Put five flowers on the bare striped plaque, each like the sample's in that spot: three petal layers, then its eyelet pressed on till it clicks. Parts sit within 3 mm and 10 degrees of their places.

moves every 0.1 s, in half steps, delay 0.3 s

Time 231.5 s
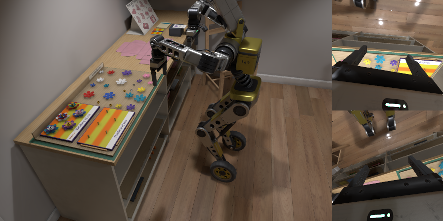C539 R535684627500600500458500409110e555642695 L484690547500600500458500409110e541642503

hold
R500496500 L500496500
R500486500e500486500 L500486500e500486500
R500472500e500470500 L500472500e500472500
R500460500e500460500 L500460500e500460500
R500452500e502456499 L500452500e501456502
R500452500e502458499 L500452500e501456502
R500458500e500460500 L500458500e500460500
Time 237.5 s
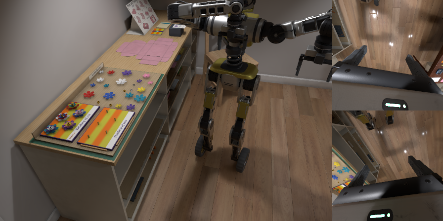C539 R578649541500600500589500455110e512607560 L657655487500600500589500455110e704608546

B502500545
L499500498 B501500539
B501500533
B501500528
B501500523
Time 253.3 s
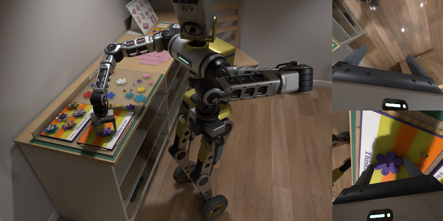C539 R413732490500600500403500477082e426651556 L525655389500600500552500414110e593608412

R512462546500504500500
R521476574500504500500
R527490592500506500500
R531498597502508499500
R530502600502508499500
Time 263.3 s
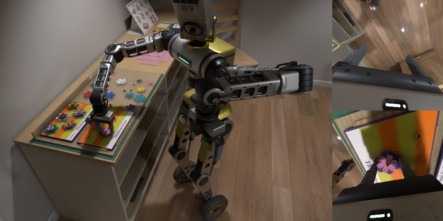C539 R413731490500600500404500529062e426652557 L525655389500600500552500415110e593608412

R507474565500488500500
R510488590500482500500
R510500603499480498500
R511506607500478497483
R512508609502478499500
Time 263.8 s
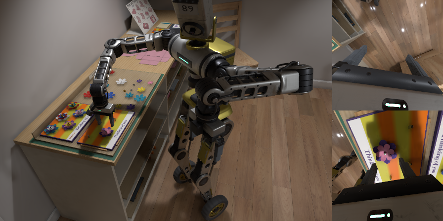C539 R414722503500600500402500520062e426647572 L525655389500600500552500414110e593608412

R511508607500478500500
R511508604500480500500e539490588
R512512602502480499500e543490580
R509520591502482499500e543494570
R509528578502486499500
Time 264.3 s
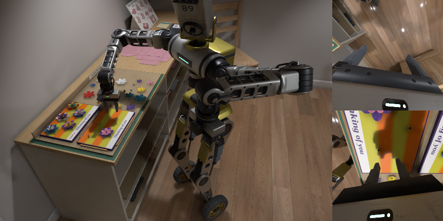C539 R417724530500600499400500502045e434645599 L525655389500600500552500414110e593608412

R505530549500490500500
R501528522
R499516506
R500504500
hold
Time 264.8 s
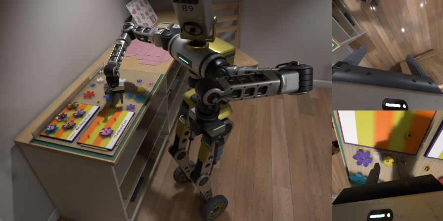C539 R419731550500600500401500488045e442645611 L525655389500600500552500414110e593608412

hold
R500508500501500502500
R500516500
R500518500500498500500
R498516501
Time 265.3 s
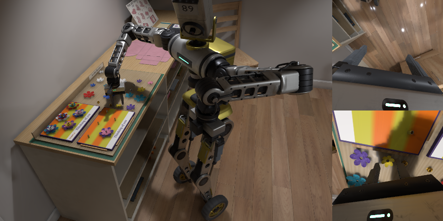C539 R419732550500600500401500488045e442646611 L525655389500600500552500414110e593608412

hold
R500502500
R500500500500500500497
hold
hold
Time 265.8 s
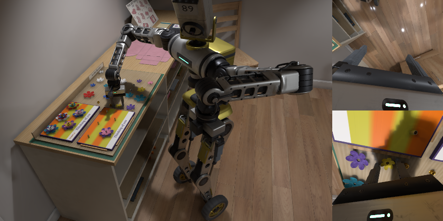C539 R419735550500600500401500487045e442647610 L525655389500600500552500415110e593608412

R500500500500500500497
hold
hold
hold
R500496500
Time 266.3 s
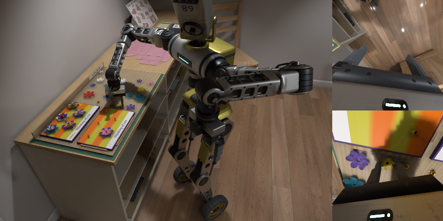C539 R419735550500600500401500487039e442647610 L525655389500600500552500415110e593608412

R500488500
R499472498
R500458493
R496456471
R491462444500498500500
R488476421500494500500
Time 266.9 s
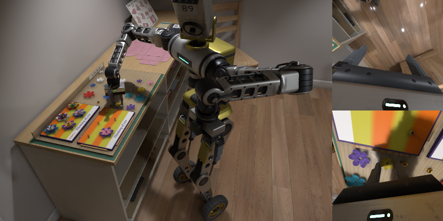C539 R419729549500600500401500487039e442645611 L525655389500600500552500414110e593608412

R486488405500494500500e450500417
R486496398500494500500
R484498396500494500500
R487500397500494500500
R486500398500494500500
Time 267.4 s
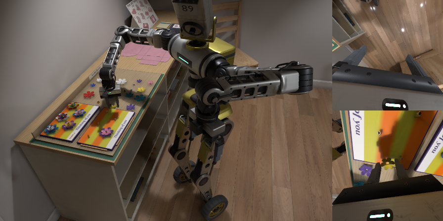C539 R416724528500600500401500483039e432645594 L525655389500600500552500415110e593608412

R486502405500494500500
R487500417
R493498440498496501500
R495500464
R496500485
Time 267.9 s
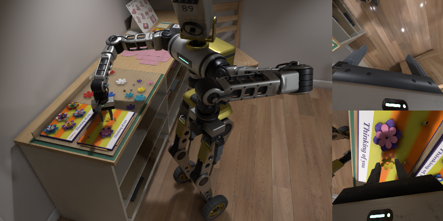C539 R412724499500600501402500478039e426648568 L525655389500600500552500415110e593608412

hold
hold
R500500500
R500500497
R503500488
